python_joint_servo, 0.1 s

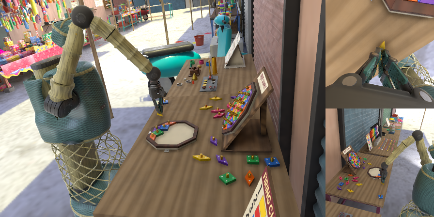R joints 156 -12 27 117 -1 -36 77, 572 60 56, -1 0 -100, -73 -68 1, 6. Torso joints 461. Base. Camera 1219 -1226 707, -40 82 -41, 92 37 -15
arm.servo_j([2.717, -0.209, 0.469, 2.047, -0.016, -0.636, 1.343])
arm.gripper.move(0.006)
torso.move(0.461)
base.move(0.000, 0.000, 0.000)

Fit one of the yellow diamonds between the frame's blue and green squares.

arm.servo_j([2.726, -0.158, 0.450, 2.036, -0.064, -0.678, 1.267])
arm.gripper.move(0.000)
